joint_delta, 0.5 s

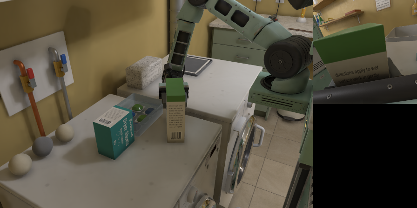R joints 17 60 21 116 52 79 -165, 529 79 122, -50 87 0, 87 50 0, 60. Torso joints 708. Camera 177 785 591, 44 -74 -51, -86 -50 -3

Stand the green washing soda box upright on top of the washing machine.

R500506500497498496496538
